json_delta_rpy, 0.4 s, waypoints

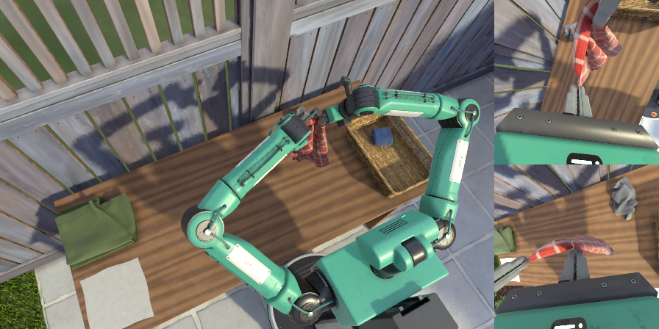R 554 -99 1292, 37 26 -89, 0 -96 -27, 2. L 556 31 1293, 37 -28 -88, -93 -12 -36, 2. Base. Camera 75 438 2326, 39 -19 -90, -43 -90 1

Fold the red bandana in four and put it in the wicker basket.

{"right": {"position": {"x": 0.2, "y": -1.0, "z": -0.5}, "rotation": {"roll": -0.3, "pitch": 0.0, "yaw": -0.5}}, "left": {"position": {"x": 0.4, "y": 1.0, "z": 0.1}, "rotation": {"roll": -0.2, "pitch": 0.0, "yaw": 0.1}, "grip": 0.00}, "base": {"forward": 0.0, "left": -0.2, "turn_left": 0.0}}
